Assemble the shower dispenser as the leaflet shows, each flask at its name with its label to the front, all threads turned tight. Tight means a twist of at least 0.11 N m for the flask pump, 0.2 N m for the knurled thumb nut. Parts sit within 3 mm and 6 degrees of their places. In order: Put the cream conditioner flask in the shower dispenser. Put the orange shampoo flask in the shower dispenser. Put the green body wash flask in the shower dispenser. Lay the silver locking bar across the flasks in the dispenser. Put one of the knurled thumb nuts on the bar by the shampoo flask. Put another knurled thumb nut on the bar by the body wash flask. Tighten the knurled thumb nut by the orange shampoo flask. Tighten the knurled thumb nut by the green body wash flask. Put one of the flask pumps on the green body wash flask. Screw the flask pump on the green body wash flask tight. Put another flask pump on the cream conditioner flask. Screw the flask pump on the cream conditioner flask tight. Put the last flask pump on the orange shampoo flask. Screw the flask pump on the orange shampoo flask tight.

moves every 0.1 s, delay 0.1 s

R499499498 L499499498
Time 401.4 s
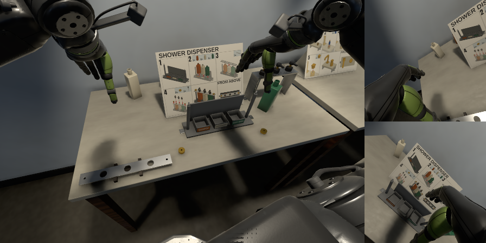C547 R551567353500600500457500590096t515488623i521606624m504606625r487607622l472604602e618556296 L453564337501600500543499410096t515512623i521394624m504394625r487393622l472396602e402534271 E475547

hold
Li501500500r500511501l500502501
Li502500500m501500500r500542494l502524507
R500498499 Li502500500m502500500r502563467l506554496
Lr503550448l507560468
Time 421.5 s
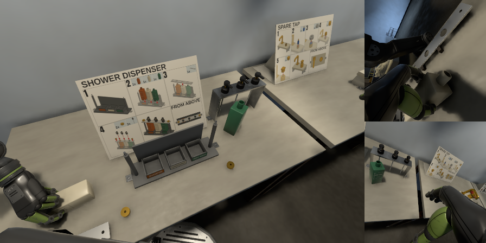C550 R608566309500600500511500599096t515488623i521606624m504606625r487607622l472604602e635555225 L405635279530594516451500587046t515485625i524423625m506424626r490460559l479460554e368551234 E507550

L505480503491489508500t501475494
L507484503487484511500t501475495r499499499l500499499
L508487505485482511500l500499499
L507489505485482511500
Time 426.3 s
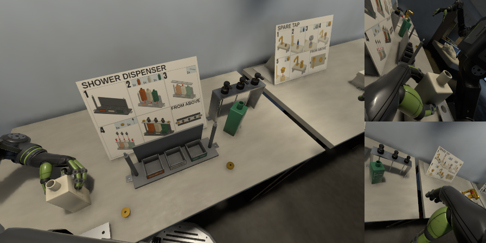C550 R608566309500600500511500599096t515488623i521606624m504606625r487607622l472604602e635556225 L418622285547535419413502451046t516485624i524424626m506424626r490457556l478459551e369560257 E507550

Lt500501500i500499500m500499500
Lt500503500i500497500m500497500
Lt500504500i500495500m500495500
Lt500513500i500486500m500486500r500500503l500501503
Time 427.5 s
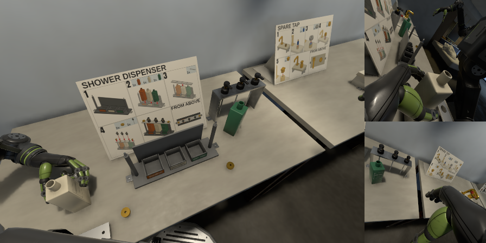C550 R608566309500600500511500599096t515488623i521606624m504606625r487607622l472604602e635556225 L418622285547535419413501451073t515497625i524409626m507409626r490459565l479461559e369560257 E507550

L500493499508500505500r500501501
L501485497516500509500
L502480495521500512500
L503479495523500514500
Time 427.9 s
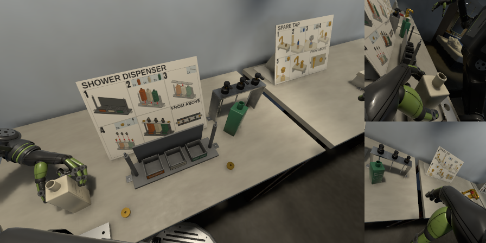C550 R608566309500600500511500599096t515488623i521606624m504606625r487607622l472604602e635556225 L418619284542552426413501451073t515497625i524409626m507409626r490460566l479461559e368556251 E507550

L503482495525500515500
L503485495525499514500
L503489495525499513500
L503493494524500513500
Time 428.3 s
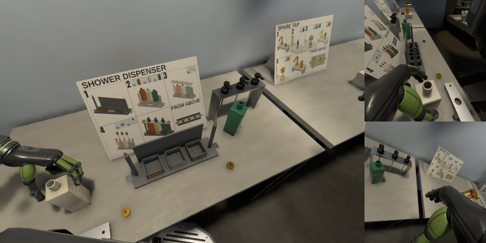C550 R608566309500600500511500599096t515488623i521606624m504606625r487607622l472604602e635556226 L418613284527583452413499451073t515497625i524409626m507409626r490460566l479461559e369547232 E507550

L503496494525500514500e512490456
L503498495525500514500
L503501496522500512500
L502505497519500510500
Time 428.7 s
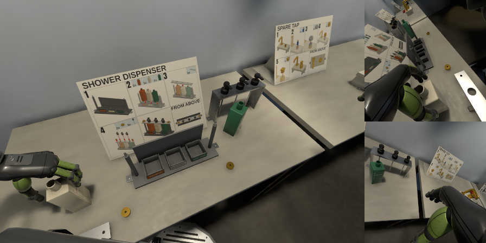C550 R608567309500600501511499599096t515488623i521606624m504606625r487607622l472604602e635557226 L419613283507599486413499451073t515497625i524409626m507409626r490460566l479461559e374542214 E507550

L501504499512500506500
hold
hold
hold
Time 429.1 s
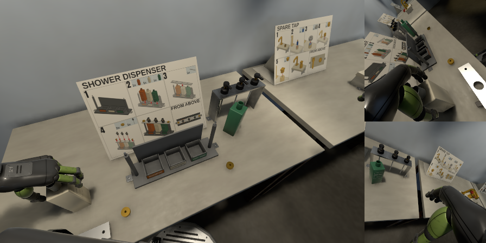C550 R608567309500600501511499599096t515488623i521606624m504606625r487607622l472604602e635557226 L419614283499600501413499451073t515497625i524409626m507409626r490460566l479461559e378540206 E507550

hold
hold
L499500501
hold
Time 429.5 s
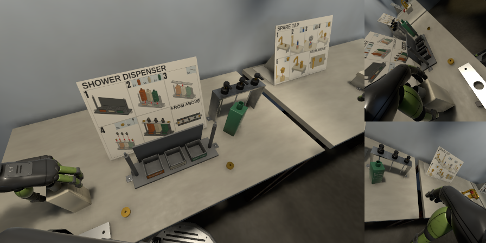C550 R608567309500600501511499599096t515488623i521606624m504606625r487607622l472604602e635557226 L419614283499600500413499451073t515497625i524409626m507409626r490460566l479461559e378541206 E507550

hold
L500500500
hold
Lt500491500i500510500m500510500
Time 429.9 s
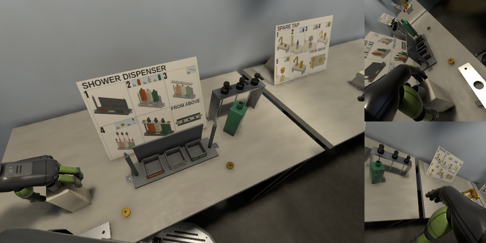C550 R608567309500600501511499599096t515488623i521606624m504606625r487607622l472604602e635557226 L419614283499600500413500451073t515497625i524409626m507409626r490460566l479461559e378541206 E507550

Lt500490500i500511500m500512500
Lt500490500i500511500m500512500
Lt500491500i500511500m500507500
Lt500491500i500505500m500506500
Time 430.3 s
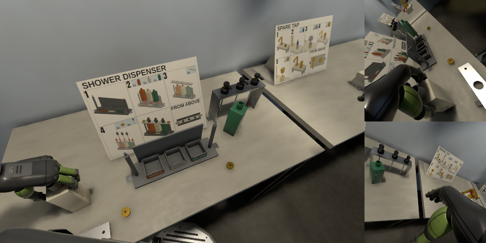C550 R608567309500600501511499599096t515488623i521606624m504606625r487607622l472604602e635557226 L419614283499600500413500451050t515487625i524421626m507422626r490460566l479461559e378541206 E507550

Lt500498500i500502500m499503499
Lt501485497i499507498m499508497r500500498l500499498
L500500501t503473494i498514497m499514495r500500497l501500497
Lt503467492i498515497m500515495l501499497
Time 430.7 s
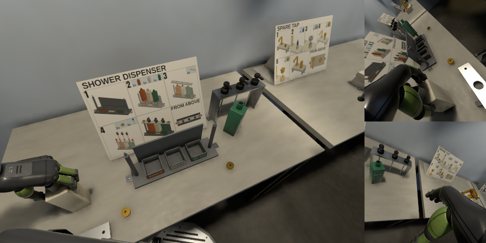C550 R608567309500600501511499599096t515488623i521606624m504606625r487607622l472604602e635557226 L419614283499600500413499451047t515486625i524424625m506424625r490459564l478461558e378541206 E507550

Lt503466491i499518496m500518495r500500497l501499498
Lr500500497l501500498
Ll500500498
Lt502468492m499517495r500500497l500500498
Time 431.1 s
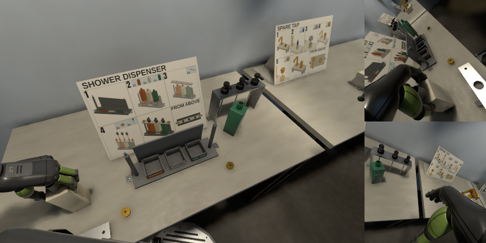C550 R608567309500600501511499599096t515488623i521606624m504606625r487607622l472604602e635557226 L419614283499600500413499451046t515485624i524424625m507424625r490460561l479460555e378541206 E507550

L500495501t502470493i498516497m499516495l500500498
L502487500500502500500t502472494i498515498m499515496r500499497l500499498
L508481500500508500500t502473494i498514497l500499498
L519481500500517500500t501475494i498514497m499514496
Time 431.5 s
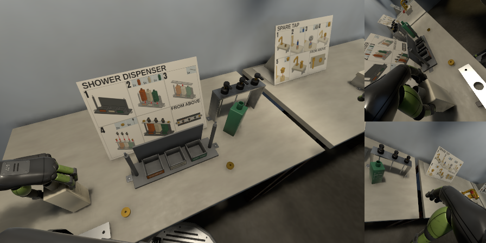C550 R608567309500600501511499599096t515488623i521606624m504606625r487607622l472604602e635557226 L420611282499600500412499453046t515485625i524424626m507424625r490459558l479460552e378540205 E507550

L529483501500525500500t501476495i499513497m499513496r499499499l500499499
L535483502499531500500i499512498
L538484503499533500500t502473495i499512498r500499499
L540484503500533500500i499513498r500499499
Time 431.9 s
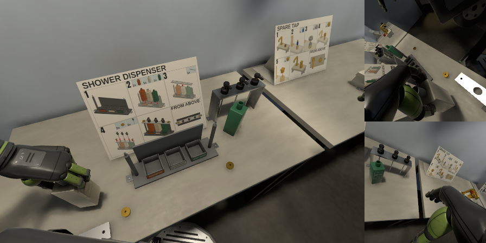C550 R608567309500600501511499599096t515488623i521606624m504606625r487607622l472604602e635557226 L433603283499600501400499491046t515486624i524425625m506425625r490458556l478458551e372544217 E507550

L539485502500532500500t502473494m500513496
L539486503499532500500
L540486504499533499500t502474495
L541487505500534499500
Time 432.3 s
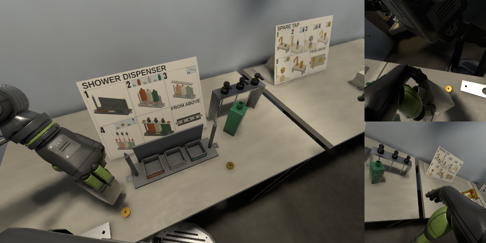C550 R608567309500600501511499599096t515488623i521606624m504606625r487607622l472604602e635557226 L450597284499600500409499540046t515486624i524425626m507425625r490457556l478458551e368553250 E507550

L541489507500533500500e538517589
L541490509500533500500e549512583
L539493513500531500500e555507570
L537498520500529500500
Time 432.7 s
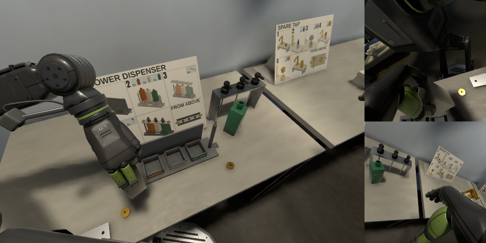C550 R608566309500600500511500599096t515488623i521606624m504606625r487607622l472604602e635556225 L468592288500600500440500580046t515486624i524425626m507425625r490457556l478458551e383560288 E507550

L532505530500522500500
L526512538500511499500
L523515543
L522514543e528503515
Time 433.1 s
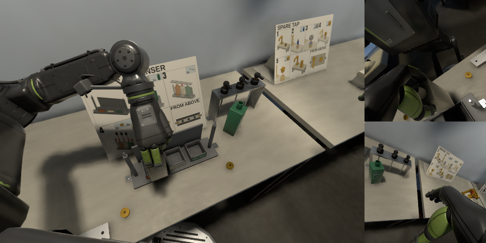C550 R608567309500600500511500599096t515488623i521606624m504606625r487607622l472604602e635556225 L481595302500600499463501593046t515486624i524425626m507425625r490457556l478458551e404564308 E507550

L521512538501499500500
L517508529
L511505518
L504501508
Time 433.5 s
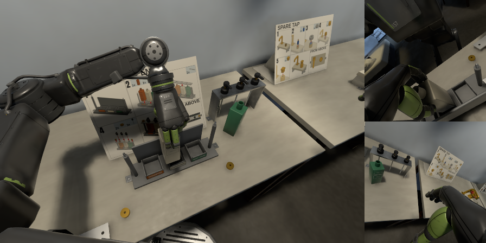C550 R608567309500600500511500599096t515488623i521606624m504606625r487607622l472604602e635556225 L490600317500600499462501593046t515486624i524425626m507425625r490457556l478458551e416566314 E507550

hold
hold
hold
L499499499
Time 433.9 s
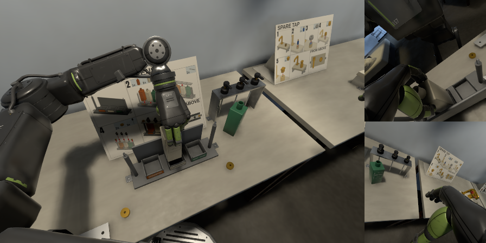C550 R608566309500600500511500599096t515488623i521606624m504606625r487607622l472604602e635556225 L491601319500600500462500592046t515486624i524425626m507425625r490457556l478458551e418566315 E507550

hold
L498499498
hold
hold
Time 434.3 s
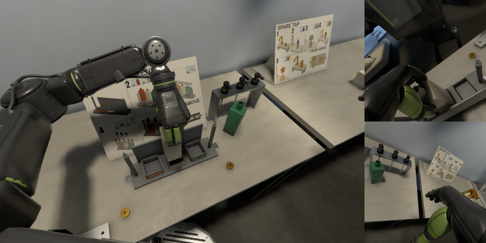C550 R608567309500600500511500599096t515488623i521606624m504606625r487607622l472604602e635556225 L491601318500600500462500592046t515486624i524425626m507425625r490457556l478458551e418566314 E507550

hold
hold
L500499499
L502500498500501500500
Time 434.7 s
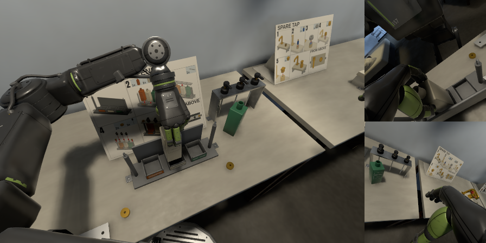C550 R608567309500600500511500599096t515488623i521606624m504606625r487607622l472604602e635556225 L491601318500600500462500592046t515486624i524425626m507425625r490457556l478458551e418566314 E507550

L503502497
L503503498500501500500
L502503498
L500504499
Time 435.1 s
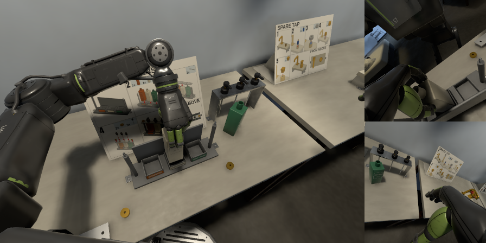C550 R608567309500600500511500599096t515488623i521606624m504606625r487607622l472604602e635556225 L492602318500600500463500593046t515486624i524425626m507425625r490457556l478458551e419566315 E507550

L499505499
L499505499
L499504499
L499504499
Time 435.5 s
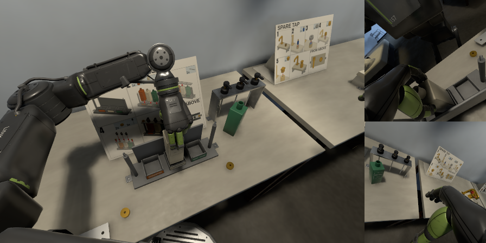C550 R608567309500600500511500599096t515488623i521606624m504606625r487607622l472604602e635556225 L493605318500600500463500593046t515486624i524425626m507425625r490457556l478458551e419568315 E507550

L498504499
L498505499
L499505499
L499505499
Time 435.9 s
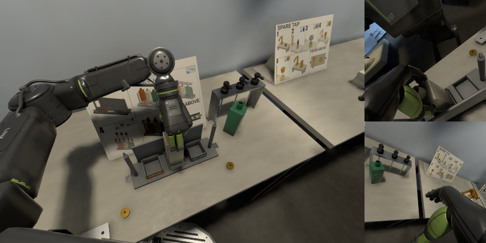C550 R608567309500600500511500599096t515488623i521606624m504606625r487607622l472604602e635556225 L493607318500600500463500593046t515486624i524425626m507425625r490457556l478458551e419569314 E507550

L499504499
L499504499
L499505499
L499505499
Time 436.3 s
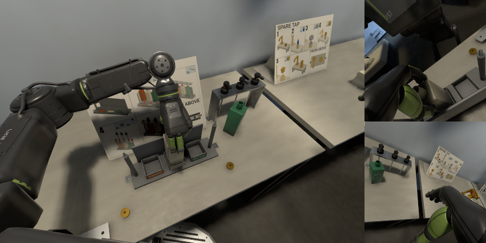C550 R608567309500600500511500599096t515488623i521606624m504606625r487607622l472604602e635556225 L493609318500600500463500593046t515486624i524425626m507425625r490457556l478458551e419570314 E507550

L499504500
L499504499
L499505499
hold
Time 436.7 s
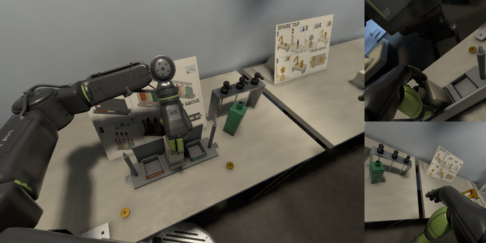C550 R608567309500600500511500599096t515488623i521606624m504606625r487607622l472604602e635556225 L493612318500600500463500593046t515486624i524425626m507425625r490457556l478458551e419572314 E507550

L499499499t503473495i498514497m499512497
hold
hold
hold
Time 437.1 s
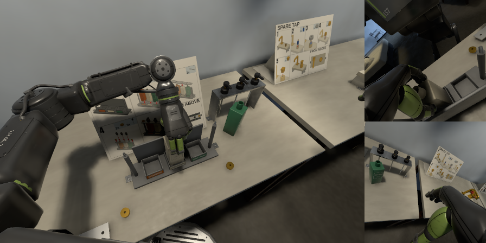C550 R608567309500600500511500599096t515488623i521606624m504606625r487607622l472604602e635556225 L493612318500600500463500593046t515486624i524425626m506425625r490457556l478458551e419572314 E507550

hold
hold
Lt501482497i499509498m500508498
Lt500496500i500502500m500502500
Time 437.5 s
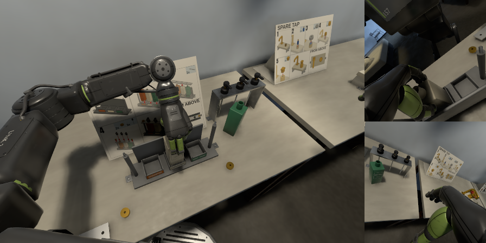C550 R608567309500600500511500599096t515488623i521606624m504606625r487607622l472604602e635556225 L493612318500600500463500593046t515486624i524425625m506425625r490457556l478458551e419572314 E507550

Lt500502500i500498500m500498500
Lt500503500i500496500m500496500
Lt500505500i500493500m500493500r500500501l500500501
Lt500507500i500491500m500491500r500500503l501502503
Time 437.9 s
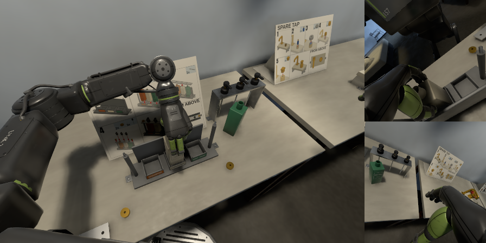C550 R608567309500600500511500599096t515488623i521606624m504606625r487607622l472604602e635556225 L493612318500600500463500593053t515489624i524422626m506422626r490457556l478458551e419572314 E507550

Lt500503500r500501503l501502505
Li500497500r500502507l500501504
Lm500499500l500500502
Lt500499500r500500504l500500502
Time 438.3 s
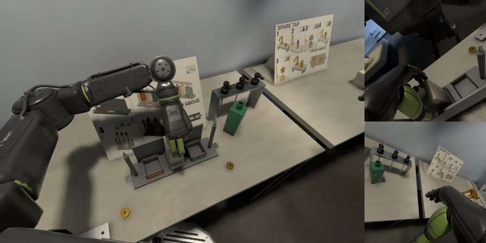C550 R608567309500600500511500599096t515488623i521606624m504606625r487607622l472604602e635556225 L493612318500600500463500593064t515493624i524414626m506414625r490459562l478460556e419572314 E507550

Lt500499500r500500502
Lr500500502l500500502
hold
L498496499t500504500i500496500m500496500
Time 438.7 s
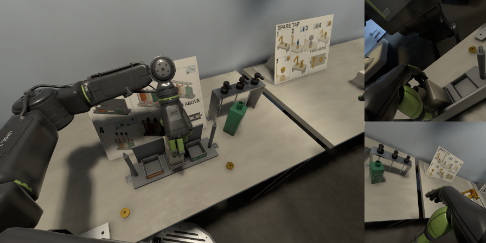C550 R608567309500600500511500599096t515488623i521606624m504606625r487607622l472604602e635556225 L493612318500600500463500593064t515493624i524414626m506414626r490460565l478460558e419572314 E507550

L498485499l501500501
L498474500500498500500
L498466501500492500500
L494462505500483500500l500501501
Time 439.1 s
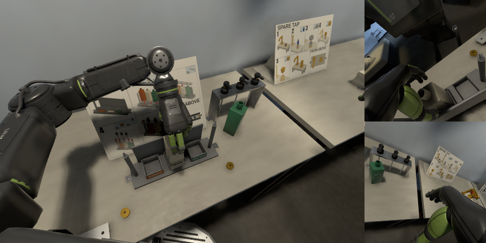C550 R608567309500600500511500599096t515488623i521606624m504606625r487607622l472604602e635556225 L492604318500600500461500592071t515496624i524410626m506410626r490460566l479460559e419569314 E507550

L486463512500472500500
L480467518500464500500e466483486
L476471523501460500500e463481482
L475473525501459499500
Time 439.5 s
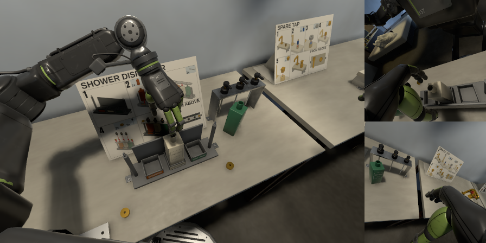C550 R608566309500600500511500599096t515488623i521606624m504606625r487607622l472604602e635556225 L486589324499600500424500565071t515497624i524410626m506410625r490460566l478461560e409562311 E507550

L474474525500459499500
L474475526500459500500
L473477526500459500500
L472478527500459500500e479486481
